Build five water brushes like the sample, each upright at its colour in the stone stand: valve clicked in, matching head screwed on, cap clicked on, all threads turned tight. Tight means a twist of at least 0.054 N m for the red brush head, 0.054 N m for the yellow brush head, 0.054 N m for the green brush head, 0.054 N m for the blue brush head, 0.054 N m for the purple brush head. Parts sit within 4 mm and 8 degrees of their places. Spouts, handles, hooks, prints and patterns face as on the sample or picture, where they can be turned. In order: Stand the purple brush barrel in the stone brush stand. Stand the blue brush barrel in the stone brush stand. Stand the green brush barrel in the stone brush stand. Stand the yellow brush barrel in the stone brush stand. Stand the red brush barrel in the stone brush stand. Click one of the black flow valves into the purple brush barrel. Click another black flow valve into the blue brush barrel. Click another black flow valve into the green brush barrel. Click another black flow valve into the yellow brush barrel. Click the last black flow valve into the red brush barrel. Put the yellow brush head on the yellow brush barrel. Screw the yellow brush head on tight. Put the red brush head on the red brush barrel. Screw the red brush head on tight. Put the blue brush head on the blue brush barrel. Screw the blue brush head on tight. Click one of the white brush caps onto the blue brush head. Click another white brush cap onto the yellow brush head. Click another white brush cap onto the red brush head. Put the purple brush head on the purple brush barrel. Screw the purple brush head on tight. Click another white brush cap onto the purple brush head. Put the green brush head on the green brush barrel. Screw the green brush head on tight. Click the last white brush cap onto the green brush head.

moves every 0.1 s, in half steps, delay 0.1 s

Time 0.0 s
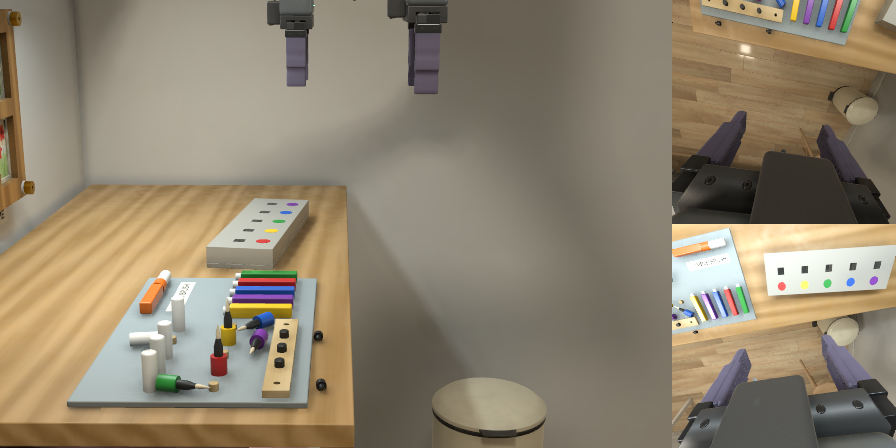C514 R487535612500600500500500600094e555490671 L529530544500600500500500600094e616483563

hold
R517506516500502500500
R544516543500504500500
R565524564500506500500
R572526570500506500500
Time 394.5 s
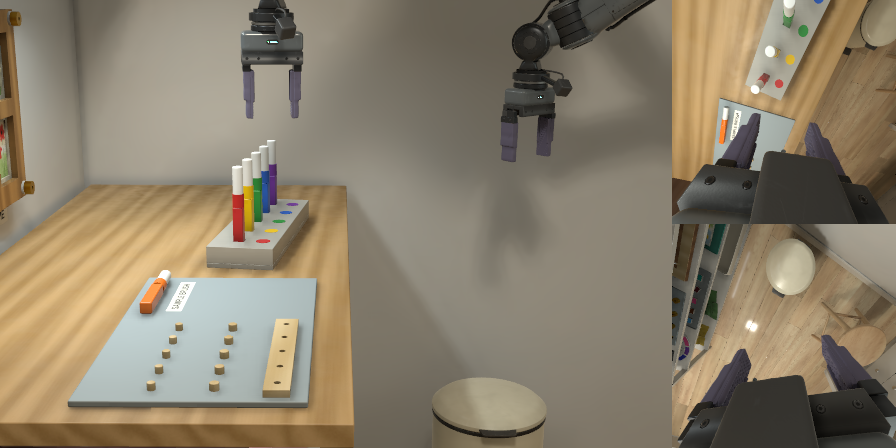C514 R593577683500600500577500564094e662475646 L477547612499600501599500513060e452458546

hold
L500500500
hold
hold
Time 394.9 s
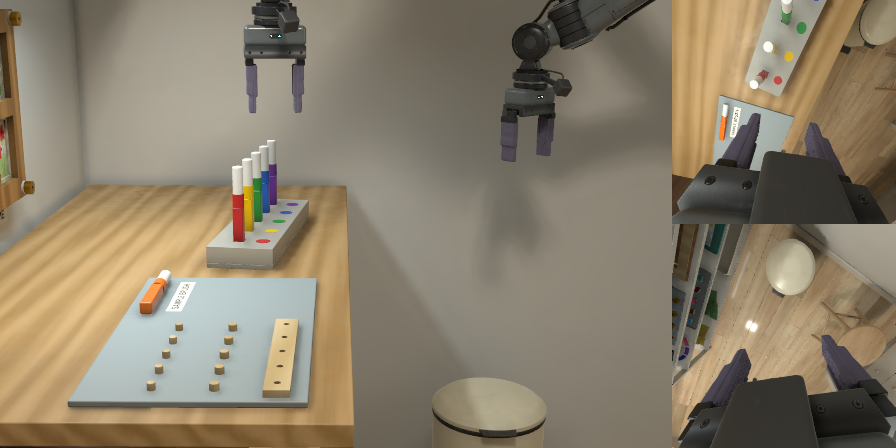C514 R593577683500600500577500564094e662475646 L478546611500600500599500513060e451458546

hold
hold
hold
hold
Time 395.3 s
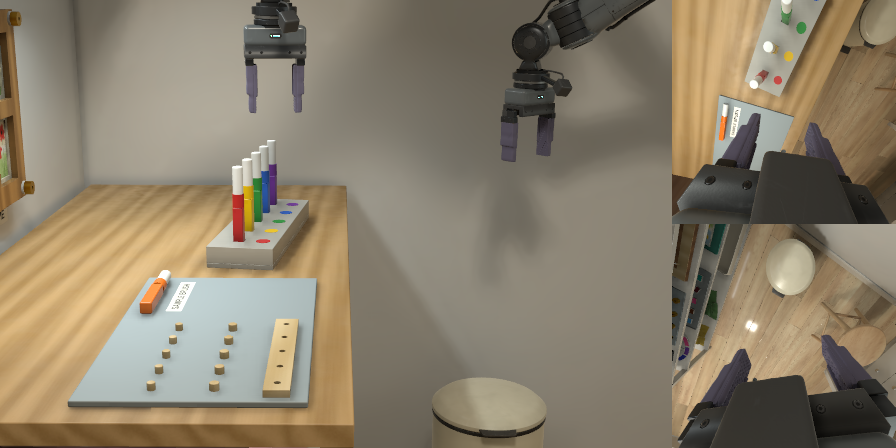C514 R593577683500600500577500564094e662475646 L478546611500600500599500513060e451458546

done
